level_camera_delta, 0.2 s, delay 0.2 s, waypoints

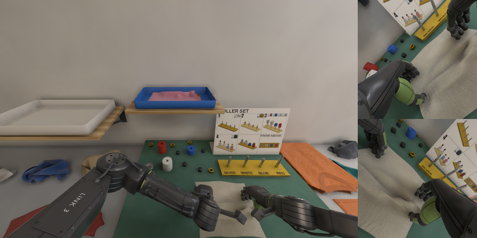R 300 597 261, -1 100 0, -14 0 99, 46, tips 15 16 124, 21 76 125, 4 77 125, -13 74 122, -27 77 109. L 114 596 265, 1 100 3, -21 3 -98, 53, tips 16 -15 124, 21 -83 125, 4 -83 125, -13 -84 122, -28 -86 110. Base. Head 0 32. Camera 612, 0 52 85, 100 0 0

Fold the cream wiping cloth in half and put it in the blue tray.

R502503505501500500463t502531493i500486498m500493499r501497500l499497500 L498505493500500500524t499520499i500495500m500495500r500495500l500496499 B500500500 E501500
